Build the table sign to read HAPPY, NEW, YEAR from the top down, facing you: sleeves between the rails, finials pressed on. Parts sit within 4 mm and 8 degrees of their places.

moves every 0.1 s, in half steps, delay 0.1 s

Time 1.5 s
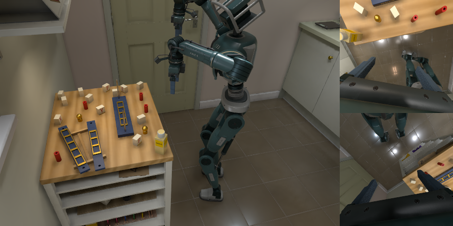C538 R515639609500600500484500401110e549596675 L511663514500600500517500599110e572617472

hold
B501500503
B502500510
B504501519
B506501529
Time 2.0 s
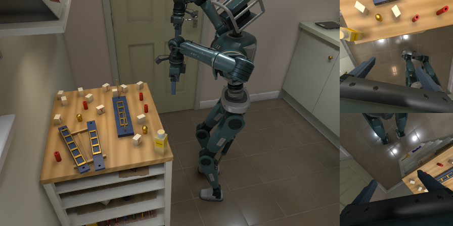C538 R514638607500600500486500401110e548596674 L512663512500600500515500599110e573617471

B508501538
B509501546
B511502554
B512503561
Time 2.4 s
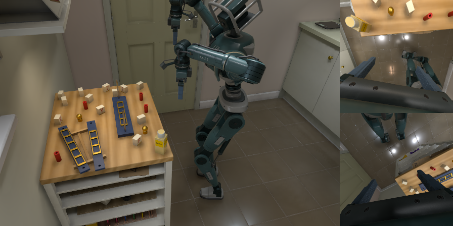C538 R509639596500600500498500400110e536596668 L519663502500600500503500600110e584617469

B514503567
B515503572
B515503576
B515503578
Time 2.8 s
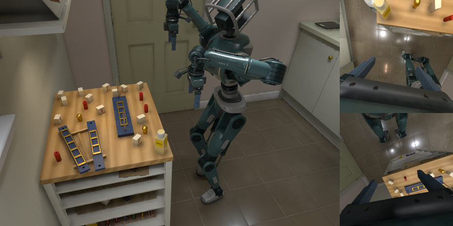C538 R504639573500600500522500402110e512596647 L537663484500600500479500598110e609617467

B516503580
B516503579
B516503579
B516503576
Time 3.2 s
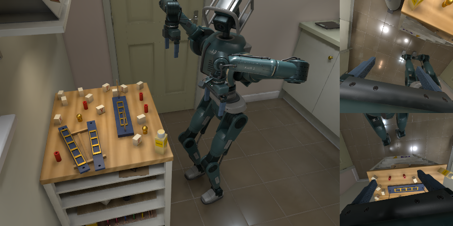C538 R505639553500600500542500409110e499596630 L556663472500600500459500591110e627617471

B515503574
B514503569
B513502563
B511502557
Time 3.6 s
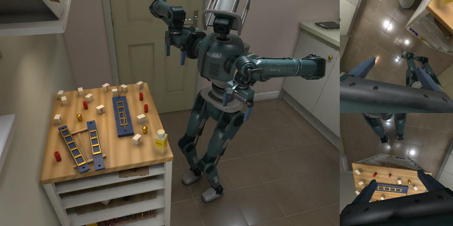C538 R510639532500600500561500421110e487596605 L577664464500600500440500580110e648617479

B510502550
B508501542
B507501533
B505501524
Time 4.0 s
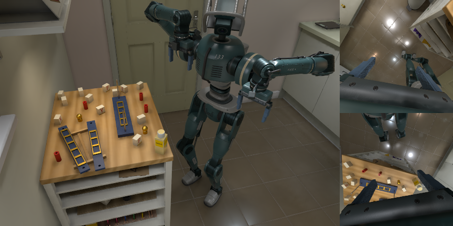C538 R516639519500600500572500431110e482596587 L592664462500600500429500570110e661617488

B503500514
B501500505
hold
hold
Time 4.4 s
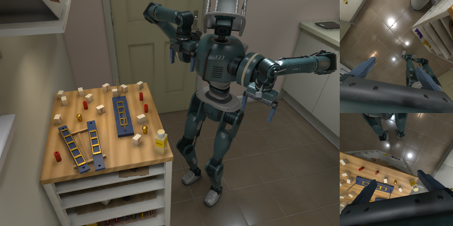C538 R518638516500600500575500433110e481596581 L596663462500600500426500568110e664617491

hold
R491498504
R480496512
R458506525502502498500
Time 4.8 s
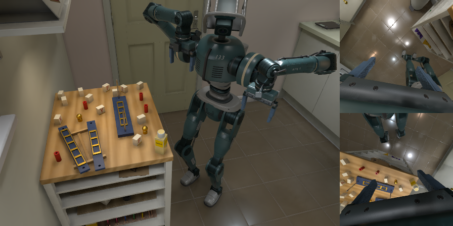C538 R516638517500600500574500433110e481596581 L596664462500600500426500568110e664617491

R438520537505506495460
R422530546509512492460e447526553
R413534554511516492460e449530559
R409538557512516489460e449538561
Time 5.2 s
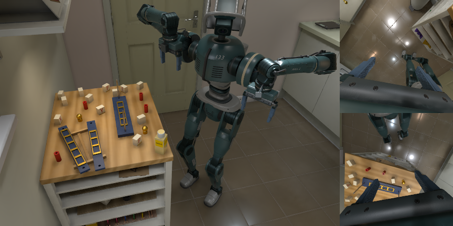C538 R502643525504600504570500429091e472600590 L596663462500600500426500568110e664617491

R409538557512516487460e453542560
R409536555510518488468e459542559
R409536555510518488500e464544556
R411536554510518488500e470544553
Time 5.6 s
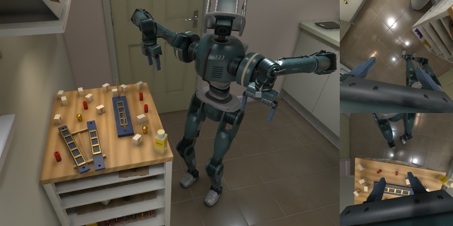C538 R480652540516598511559500419051e459612607 L596663462500600500426500568110e664617491

R411536554510516488500e475542548
R411536552510516488500e480540545
R411536552509518486500e485538538
R411536552509518486500e488534533
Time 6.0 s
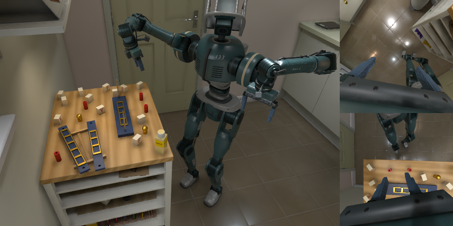C538 R462659550527595515549500413046e455619615 L596664462500600500426500568110e664617491

R411536554507516486500
R411536552507516486500
R411538552507518486500
R418548547506514489500
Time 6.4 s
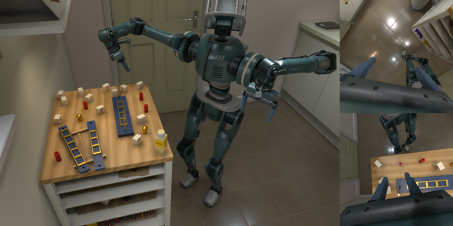C538 R442667562540590516537500407046e453627621 L596663462500600500426500568110e664617491

R425562542504512491500
R441582532e493528497
R458594523
R476588513
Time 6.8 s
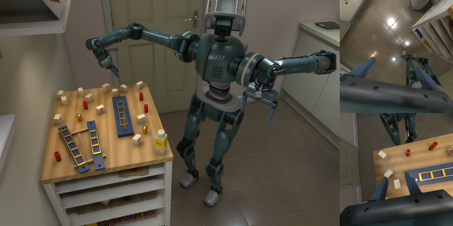C538 R427685571546587515530501405046e450636621 L596663462500600500426500568110e664617491

R489576506
R496552501
R500530500
R500514498
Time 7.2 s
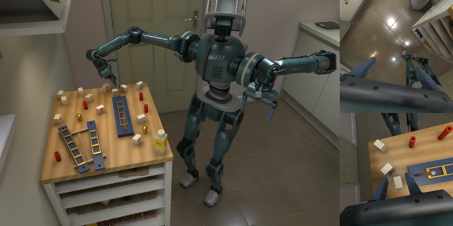C538 R425697572546588515530501405046e450640621 L596663462500600500426500568110e664617491

hold
hold
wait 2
R492512500500498500493
R484526499
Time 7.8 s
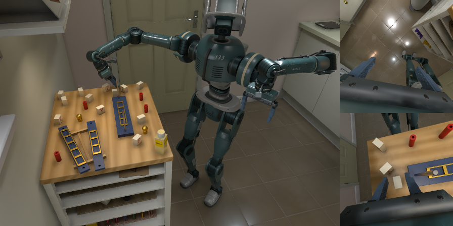C538 R425698572545588515531501405046e449641620 L596663462500600500426500568110e664617491

R488540500
R496548499
R500548500
R500540500
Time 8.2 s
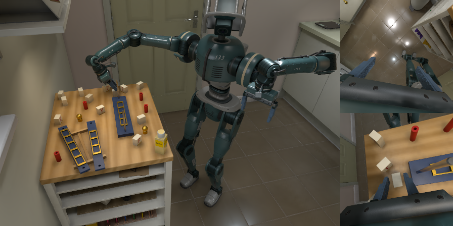C538 R423707572546588516531501405039e449645617 L596663462500600500426500568110e664617491

R498528500e498504492
R498518500
hold
R500502500
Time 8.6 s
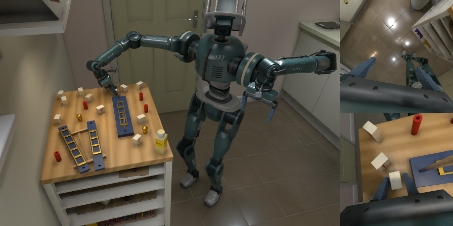C538 R423713572545588516532501405039e448646616 L596663462500600500426500568110e664617491

R500500500498500500461
hold
hold
hold
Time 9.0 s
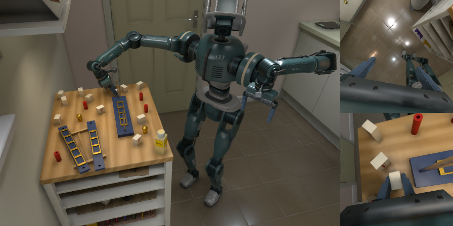C538 R423713572545588515532500405026e448646617 L596663462500600500426500568110e664617491

hold
hold
R500482500
R500460500
R500430500
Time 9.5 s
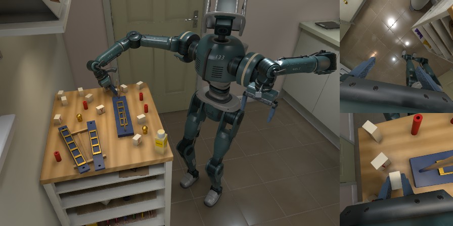C538 R423712572545588515532500405025e449645617 L596663462500600500426500568110e664617491

R502408500
R502394500
R500388502e505458497
R500390502e511448492
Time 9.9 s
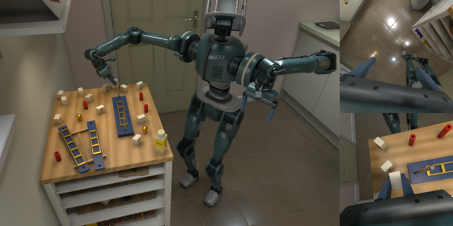C538 R423690572545588515531500405025e450636619 L596663462500600500426500568110e664617491

R502396498502498498500e520428478
R505414493e522424469
R507432486500502500500e523434471
R513462471500514500500e514464477
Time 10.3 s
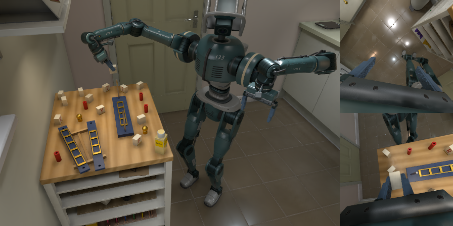C538 R423670572546588515532500405025e453625615 L596663462500600500426500568110e664617491

R517490454500528500500e499498486
R524520434500548500500e491522504
R527540421500568500500e488532521
R530548416500578500500e487534527
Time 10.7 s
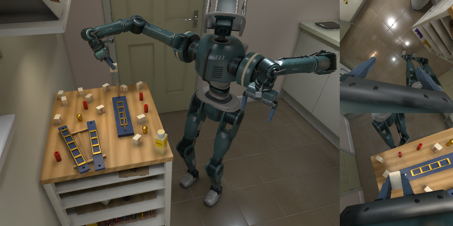C538 R427667562547588506511500401025e454622613 L596664462500600500426500568110e664617491

R528550415500578500500e492532530
R526552415498580500500e492532530
R526552415498580500500e493526526
R524552416498580500500e497514517
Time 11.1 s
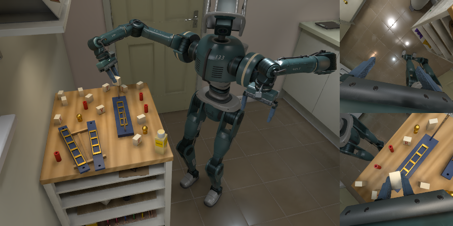C538 R434680541541588476448501415025e452630619 L596664462500600500426500568110e664617491

R522554416498580500500
R522556418500578500500e498506492
R521556422500574500500e496508478
R520556435498548500500e494516469
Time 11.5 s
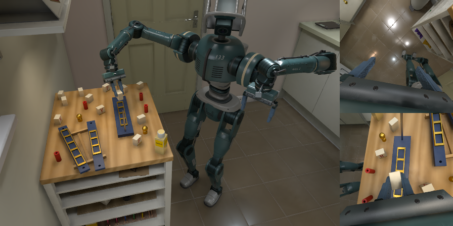C538 R438690525523588459412501452025e451631618 L596663462500600500426500568110e664617491

R518552449
R512542469
R504528487
R500514498
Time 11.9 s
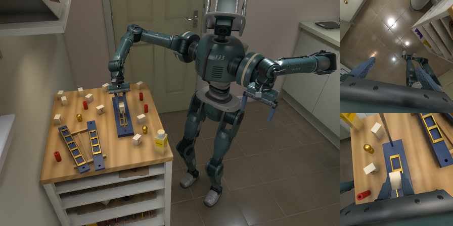C538 R442701514514588454404500472025e450634611 L596664462500600500426500568110e664617491

hold
hold
hold
R500500500500502500500
hold
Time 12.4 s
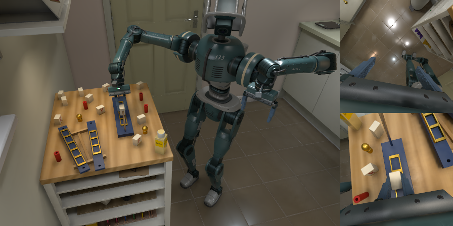C538 R442703514514588454404500472025e450635611 L596663462500600500426500568110e664617491

hold
R500508498500500502500
R498516498
R498518498
